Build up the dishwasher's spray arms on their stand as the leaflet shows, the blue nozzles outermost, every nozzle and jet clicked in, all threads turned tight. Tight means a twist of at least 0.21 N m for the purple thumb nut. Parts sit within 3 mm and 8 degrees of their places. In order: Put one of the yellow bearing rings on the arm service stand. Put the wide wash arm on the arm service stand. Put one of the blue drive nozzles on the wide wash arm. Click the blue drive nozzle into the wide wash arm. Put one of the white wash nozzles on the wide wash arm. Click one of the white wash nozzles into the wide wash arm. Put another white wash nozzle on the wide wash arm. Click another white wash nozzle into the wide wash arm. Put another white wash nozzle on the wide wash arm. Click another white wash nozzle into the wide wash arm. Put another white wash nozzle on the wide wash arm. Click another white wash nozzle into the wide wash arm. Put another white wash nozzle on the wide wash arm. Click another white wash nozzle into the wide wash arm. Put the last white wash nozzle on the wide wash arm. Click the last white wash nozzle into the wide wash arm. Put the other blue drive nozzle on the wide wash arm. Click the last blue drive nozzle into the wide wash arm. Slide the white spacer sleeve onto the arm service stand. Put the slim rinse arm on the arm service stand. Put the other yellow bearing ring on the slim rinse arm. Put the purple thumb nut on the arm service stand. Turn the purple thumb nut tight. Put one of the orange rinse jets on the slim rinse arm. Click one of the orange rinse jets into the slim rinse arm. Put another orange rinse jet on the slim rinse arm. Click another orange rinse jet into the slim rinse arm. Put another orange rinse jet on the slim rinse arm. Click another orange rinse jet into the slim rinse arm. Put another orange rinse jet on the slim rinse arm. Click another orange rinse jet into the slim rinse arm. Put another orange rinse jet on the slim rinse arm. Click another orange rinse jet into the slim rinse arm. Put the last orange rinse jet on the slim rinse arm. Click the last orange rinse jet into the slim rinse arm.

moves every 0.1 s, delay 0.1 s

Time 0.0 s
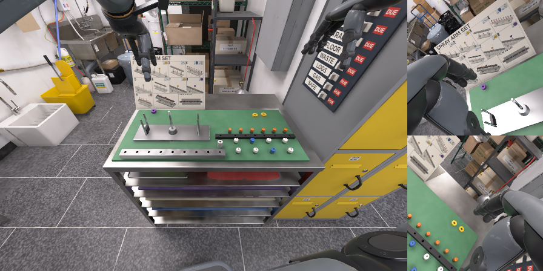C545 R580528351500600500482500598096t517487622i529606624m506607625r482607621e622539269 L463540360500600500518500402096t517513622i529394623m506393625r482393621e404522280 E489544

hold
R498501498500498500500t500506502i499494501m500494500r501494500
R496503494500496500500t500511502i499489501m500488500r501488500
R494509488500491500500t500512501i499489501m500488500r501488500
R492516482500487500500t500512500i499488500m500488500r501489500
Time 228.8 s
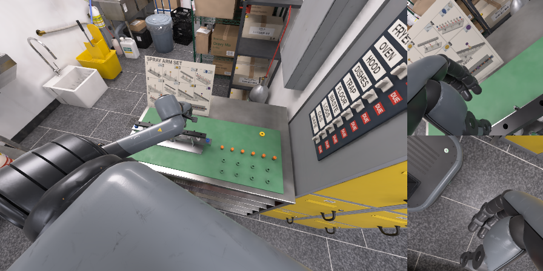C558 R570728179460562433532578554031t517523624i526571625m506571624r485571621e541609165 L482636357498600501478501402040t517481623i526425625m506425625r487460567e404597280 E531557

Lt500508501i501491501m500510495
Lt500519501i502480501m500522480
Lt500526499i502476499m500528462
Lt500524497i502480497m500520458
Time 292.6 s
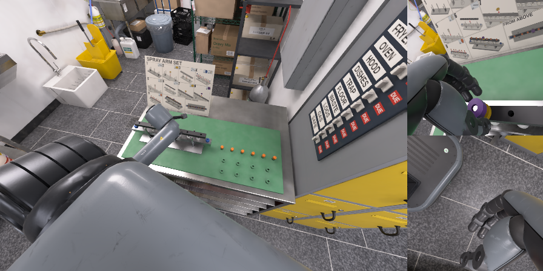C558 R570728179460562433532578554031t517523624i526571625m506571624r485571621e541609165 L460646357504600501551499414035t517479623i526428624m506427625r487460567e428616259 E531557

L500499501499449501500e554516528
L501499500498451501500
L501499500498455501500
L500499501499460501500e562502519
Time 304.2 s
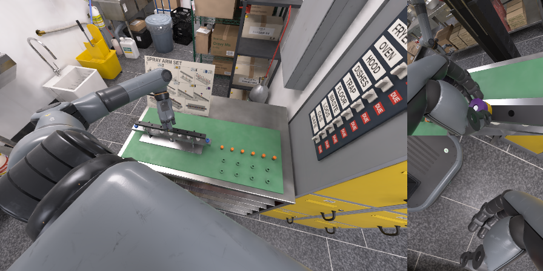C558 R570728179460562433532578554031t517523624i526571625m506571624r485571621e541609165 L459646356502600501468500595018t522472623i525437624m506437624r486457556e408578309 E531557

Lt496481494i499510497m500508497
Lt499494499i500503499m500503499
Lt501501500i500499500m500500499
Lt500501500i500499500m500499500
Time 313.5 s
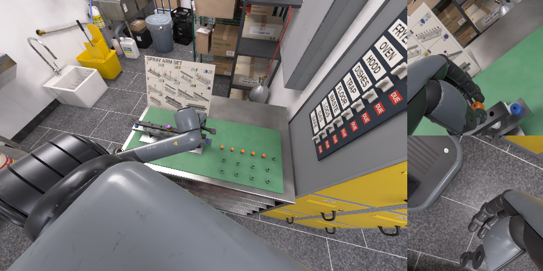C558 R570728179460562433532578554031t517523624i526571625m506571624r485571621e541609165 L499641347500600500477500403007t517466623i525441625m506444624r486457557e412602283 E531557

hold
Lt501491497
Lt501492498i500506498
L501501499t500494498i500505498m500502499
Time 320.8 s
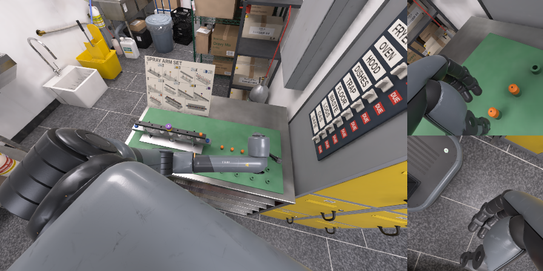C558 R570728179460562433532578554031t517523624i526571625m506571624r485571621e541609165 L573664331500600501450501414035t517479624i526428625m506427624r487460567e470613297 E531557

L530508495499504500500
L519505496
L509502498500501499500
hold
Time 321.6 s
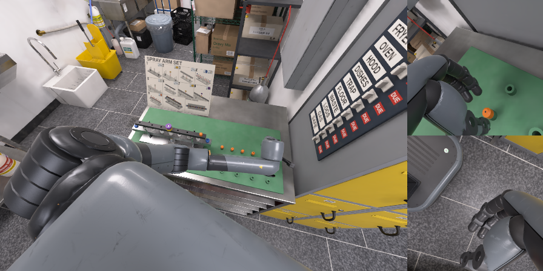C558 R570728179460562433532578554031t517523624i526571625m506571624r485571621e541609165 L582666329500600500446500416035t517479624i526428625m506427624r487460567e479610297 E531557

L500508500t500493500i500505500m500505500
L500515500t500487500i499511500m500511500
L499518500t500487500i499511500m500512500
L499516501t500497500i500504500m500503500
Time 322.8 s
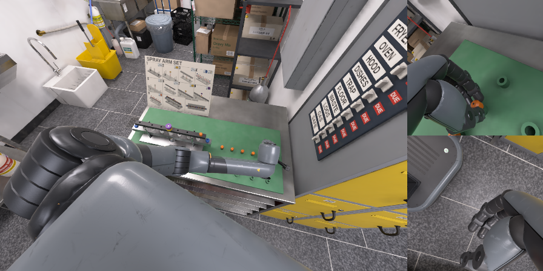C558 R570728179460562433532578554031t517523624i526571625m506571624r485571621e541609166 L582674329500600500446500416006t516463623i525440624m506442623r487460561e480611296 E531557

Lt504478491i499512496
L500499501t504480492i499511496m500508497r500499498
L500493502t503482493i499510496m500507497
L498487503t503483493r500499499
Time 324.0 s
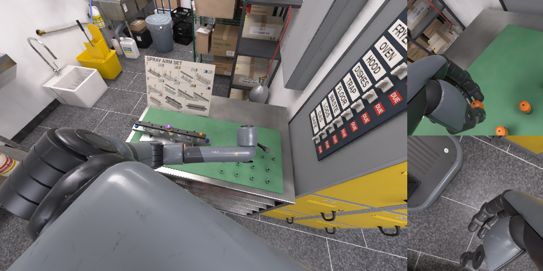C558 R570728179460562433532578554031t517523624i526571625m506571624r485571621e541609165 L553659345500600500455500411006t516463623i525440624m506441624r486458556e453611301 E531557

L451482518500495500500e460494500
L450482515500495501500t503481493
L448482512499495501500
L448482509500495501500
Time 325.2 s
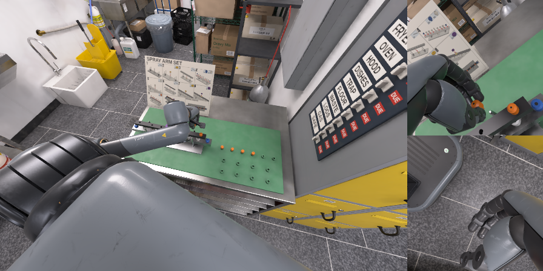C558 R570728179460562433532578554031t517523624i526571625m506571624r485571621e541609166 L487638351501600500475500403006t516463623i525440624m506441624r486458556e401591283 E531557

L482511499
L492516500
L498511501
L500504500
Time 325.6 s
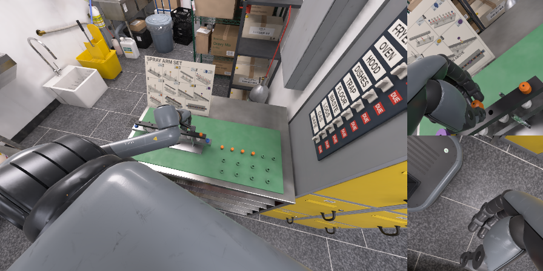C558 R570728179460562433532578554031t517523624i526571625m506571624r485571621e541609165 L482642351500600500477500403006t516463623i525440624m506441624r486458556e399590279 E531557

hold
hold
L500500500
hold
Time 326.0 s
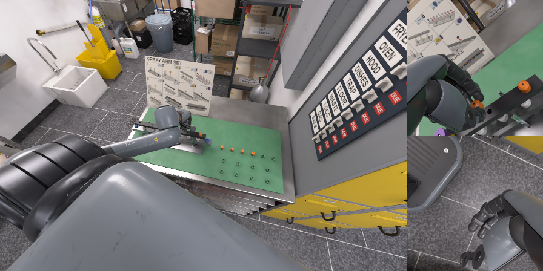C558 R570728179460562433532578554031t517523624i526571625m506571624r485571621e541609166 L482643351500600500477500403006t516463623i525440624m506441624r486458556e399590279 E531557

L500501500502500500500e499499498
L501504497507500498500e499502489
L501506494510500497500e499505482
L502506493510500497500
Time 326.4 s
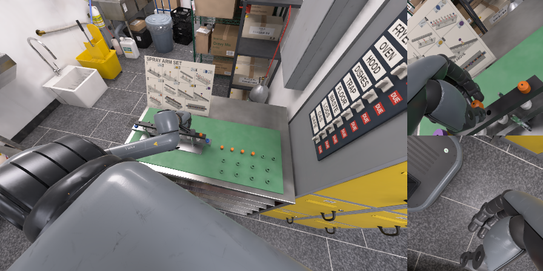C558 R570728179460562433532578554031t517523624i526571625m506571624r485571621e541609165 L482644350502600508477509403006t516463623i525440624m506441624r486458556e398591275 E531557

L502505495508500498500
L501505498
L500505501
L499506504
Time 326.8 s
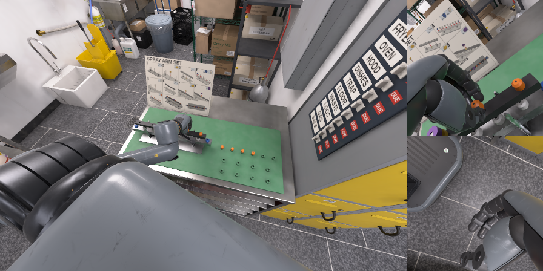C558 R570728179460562433532578554031t517523624i526571625m506571624r485571621e541609165 L483646350504599516477516404006t516463623i525440624m506441624r486458556e399593271 E531557

L498507504
L499508501
L500506499
hold
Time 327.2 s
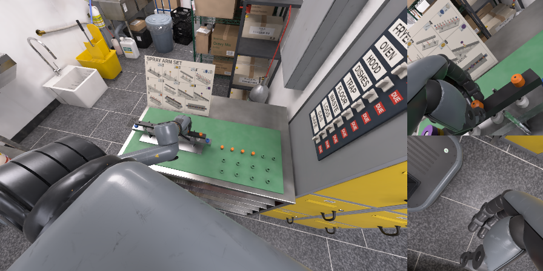C558 R570728179460562433532578554031t517523624i526571625m506571624r485571621e541609165 L482649350504599515477516404006t516463623i525440624m506441624r486458556e399593270 E531557

hold
hold
Lt501491497i500506498m500504498
Lt500499500i500501500m500501500
Lt500501500i500499500m500499500
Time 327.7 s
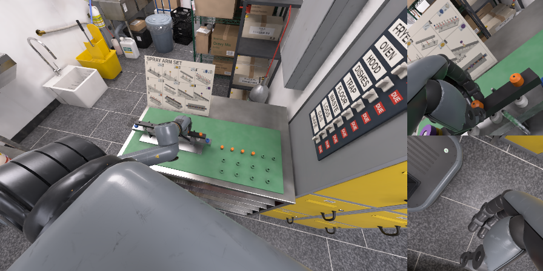C558 R570728179460562433532578554031t517523624i526571625m506571624r485571621e541609165 L482649350504599515477516404008t516464623i525439624m506441624r486458556e399594270 E531557

Lt500501500i500498500m500498500
Lt500502500i500498500m500498500
Li500498500m500497500
Lt500502500i500498500
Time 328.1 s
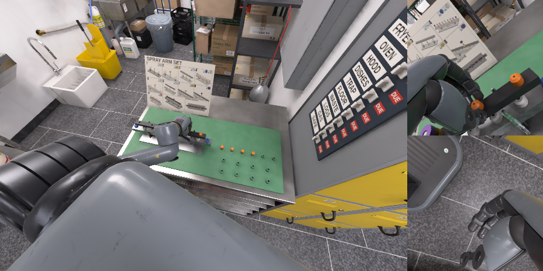C558 R570728179460562433532578554031t517523624i526571625m506571624r485571621e541609165 L482649350504599515477516404013t516467623i525437624m506438624r486458556e399594270 E531557

Li500499500
Lt501503500r500501504
Lr500502506
Lr500502507
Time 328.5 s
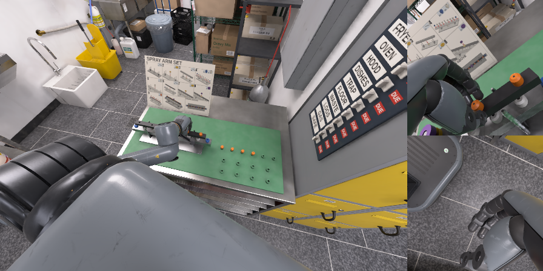C558 R570728179460562433532578554031t517523624i526571625m506571624r485571621e541609165 L482649350504599515477516404016t517469623i525436624m506437624r487459560e399594270 E531557

Lt500501500m500499500r500501506
Lt500501500r500500504
hold
L500497501r500500501
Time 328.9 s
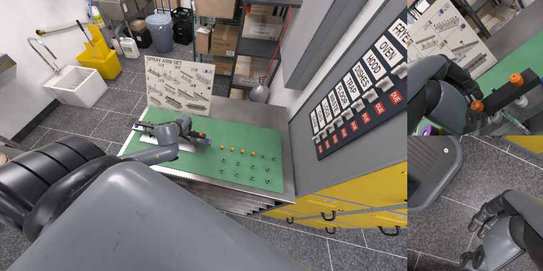C558 R570728179460562433532578554031t517523624i526571625m506571624r485571621e541609165 L482649350504599515477516404018t517470623i525436624m506436624r487460566e399594270 E531557

L501492502r500500501
L501492501
L500496500
L500499500
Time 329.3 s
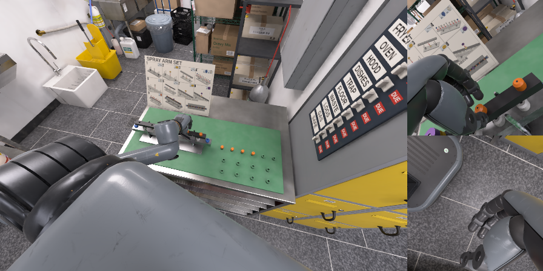C558 R570728179460562433532578554031t517523624i526571625m506571624r485571621e541609165 L483646351504599515477516404018t517470623i525436624m506436624r487460567e399593271 E531557

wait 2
Lt500496500i500504500m500504500
hold
Lt500496500i500504500
Lt500496500i500505500m500504500
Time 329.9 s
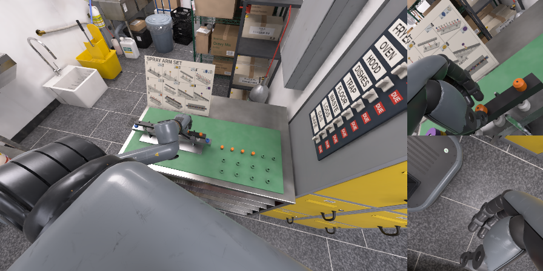C558 R570728179460562433532578554031t517523624i526571625m506571624r485571621e541609165 L483646351504599515477516404012t517467623i525439624m506439624r487460567e399593271 E531557

hold
Lt500496500i500505500m500504500
Lt500501500i500505500m500504500
Lt500502500i500505500m500502501
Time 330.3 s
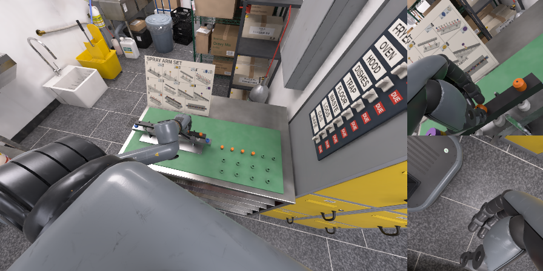C558 R570728179460562433532578554031t517523624i526571625m506571624r485571621e541609165 L483646351504599515477516404005t517465624i524444625m506443624r487460567e399593271 E531557

Lt501493498i500503499m500502499
Lt501486496i500503498m500503498r500500498
Lt501491498i500500499m500501499r500500497
L499501500t500495499i500501499m500504498
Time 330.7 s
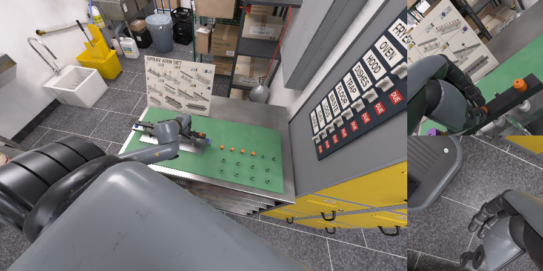C558 R570728179460562433532578554031t517523624i526571625m506571624r485571621e541609165 L483646351504599515477516404000t517461622i524447624m506443625r487460566e399593271 E531557

L499504501t500498500r500500498
L500508501i500502499
L500512500i500502500
L499516500
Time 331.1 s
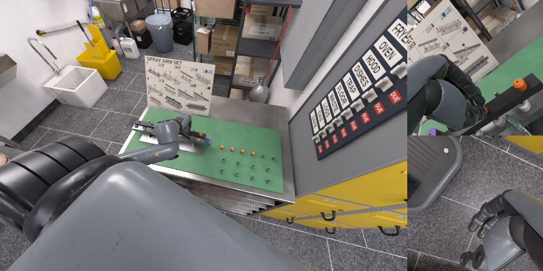C557 R570728179460562433532578554031t517523624i526571625m506571624r485571621e541609166 L483647351504599516477517404000t517461623i524446624m506443625r487460563e399594272 E531557

L499516500t500497499m500504498
hold
hold
L499515501
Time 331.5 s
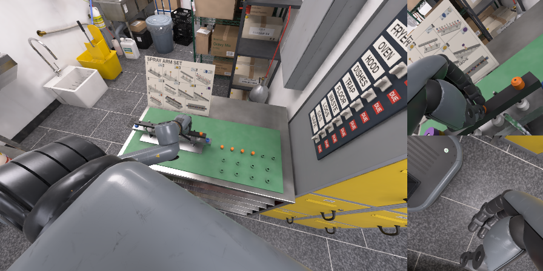C557 R570729180460562433532578554031t517523624i526571625m506571624r485571621e541609167 L483647352504598517477518404000t517459622i524446625m506441625r487460563e400594272 E531557

hold
L499509501t500499500i500501500m500502500
L499499501t500500501i500500501m500501500e497495504
L500490502t500501500i500499500m500499500
L501483502t500502500i500498500m500498500
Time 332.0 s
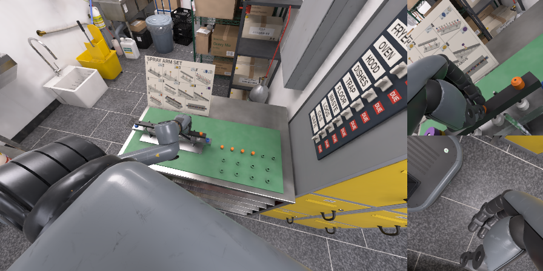C558 R570728179460562433532578554031t517523624i526571625m506571624r485571621e541609166 L483646351504599516477516404000t517460623i524445625m506441625r487460563e399592272 E531557

L508483499t500504500i500495500m500496500
L519490494499502500500t500511501i501489500m500492500r500500502
L532498492498503501500t500517501i501485499m500488499r500500503
L543507492498504501500i501487500e525521522
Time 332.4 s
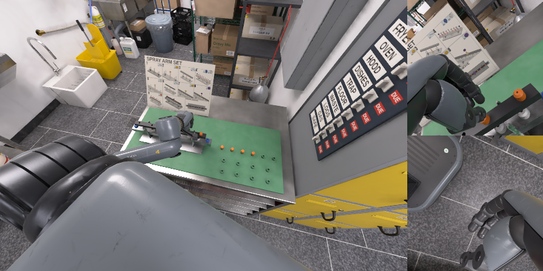C558 R570728179460562433532578554031t517523624i526571625m506571624r485571621e541609166 L488641350504599514476515404014t517467623i525438625m506435625r487460564e403596276 E531557

L550514492498505501500i501492500
L552515491497506501500r500500501
L553514489497506501500t500502500
L552514488497506501500
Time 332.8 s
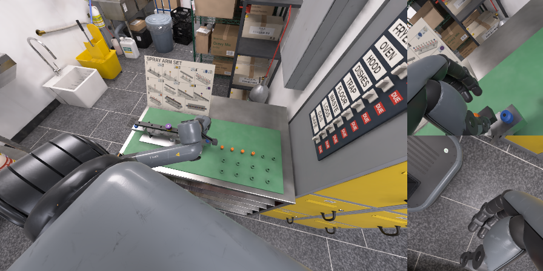C558 R570728179460562433532578554031t517523624i526571625m506571624r485571621e541609165 L510646345503599510468511406034t517478623i526428625m506427624r487460566e418606284 E531557

L553515489497506501500e542517516
L553515490498505501500e542513515
L553515490498505500500e544511513
L553515490497506500500
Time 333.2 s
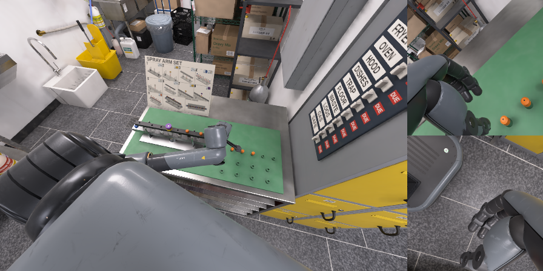C558 R570728179460562433532578554031t517523624i526571625m506571624r485571621e541609165 L533653340501600507460507408035t517479623i526427625m506427624r487460567e437613291 E531557

L553514489497506501500
L552514489497505501500
L550514490497505500500
L545513491498505500500
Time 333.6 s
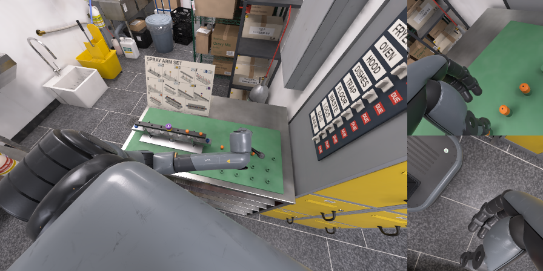C558 R570728179460562433532578554031t517523624i526571625m506571624r485571621e541609165 L556659335500600502453502412035t517479623i526427625m506427624r487460567e457615294 E531557

L534514494499504500500e529497504
L519516497e516498503
L506513499
L501506499499500499500
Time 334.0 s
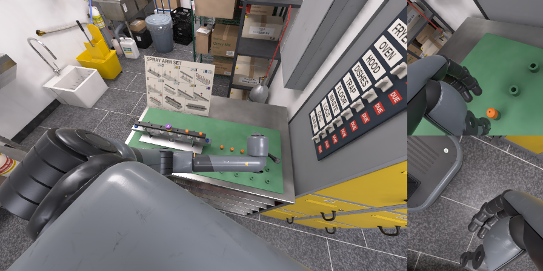C558 R570728179460562433532578554031t517523624i526571625m506571624r485571621e540609165 L568666333499600501449500414035t517479623i526427625m506427624r487460567e466614295 E531557

hold
hold
hold
hold
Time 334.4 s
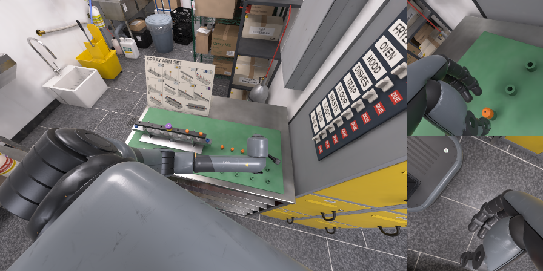C558 R570728179460562433532578554031t517523624i526571625m506571624r485571621e541609165 L569666332500600500449500414035t517479623i526427625m506427624r487460567e467614295 E531557

hold
L499500500
hold
L499500500
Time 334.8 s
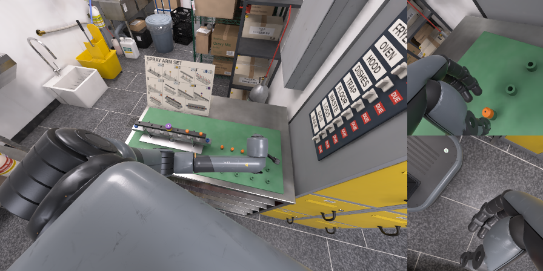C558 R570728179460562433532578554031t517523624i526571625m506571624r485571621e541609165 L568666332500600500449500414035t517479623i526427625m506427624r487460567e466614295 E531557

hold
hold
L500507500t500498500i500503500m500502500
L501514499t500492500i499509500m500508500
L500517499t500488500i499512500m500511500
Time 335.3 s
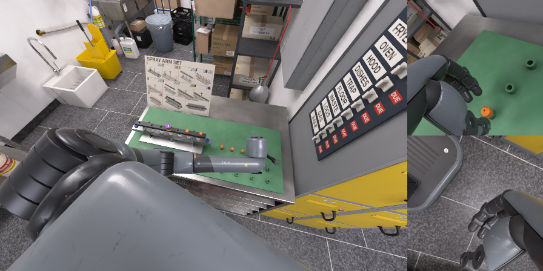C558 R570728179460562433532578554031t517523624i526571625m506571624r485571621e541609165 L569669332500600500449500414030t517477623i526431625m506430624r487460567e467614294 E531557

L500515500t500489500i499511500m500512500
L500509501t500492500m500505500
L500503500t500497500m500504500
Lt500497499i500503499m500502499
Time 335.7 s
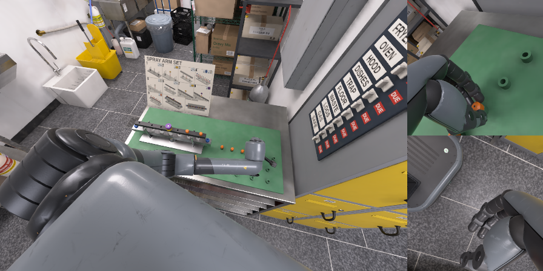C558 R570728179460562433532578554031t517523624i526571625m506571624r485571621e541609165 L569673332500600500449500414010t517467624i525441625m506440625r487460567e467615294 E531557

Lt501486495i499509497m500507497r500500498
Lt503476490i499513494m500511494r500500497
Lt503478491i499512495m500510495
Lt503480492i499512496m500511496r500500497
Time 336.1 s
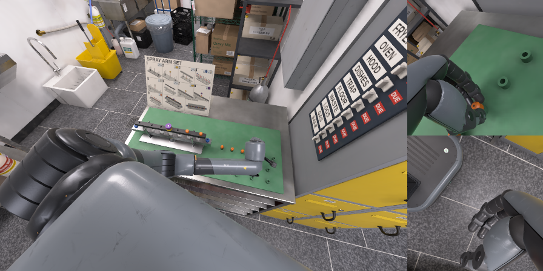C558 R570728179460562433532578554031t517523624i526571625m506571624r485571621e541609165 L569674332500600500449500414006t517464623i524442624m506441624r487460564e467615294 E531557

Lt503480492r500500497
hold
L500499501t502482493m500510495r500500497
L500493501t502485494i499510496m500508496
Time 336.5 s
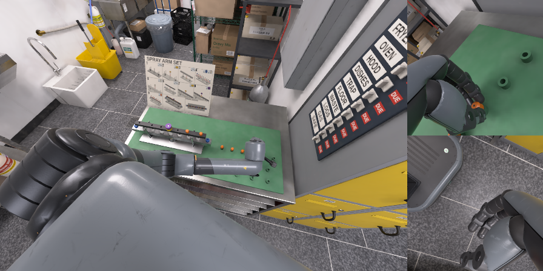C558 R570728179460562433532578554031t517523624i526571625m506571624r485571621e541609165 L569673332500600500449500414006t517465623i524442625m506442624r487460561e467615294 E531557

L498487501t502487496i499508497m500507497r500499497
L492487506t502488496m500506497
L484489512500498500500t502488497i499507498r500499498
L473488519500497500500t501493498i500505499m500503499r500499498
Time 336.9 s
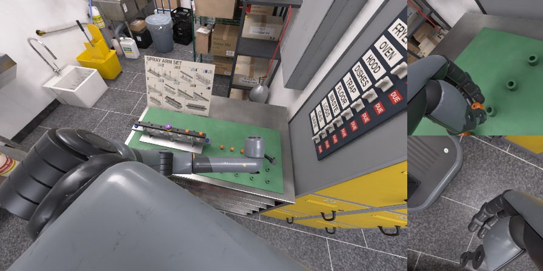C558 R570728179460562433532578554031t517523624i526571625m506571624r485571621e541609165 L565668335500600500450500414007t517466623i524443625m506442624r487459558e464614295 E531557

L465486525500497500500t501492498e471497508
L461485528500496500500r500499499e469494509
L460485528500496500500t501492498i500505498e470494508
L459484528500496500500t501493498i500504498
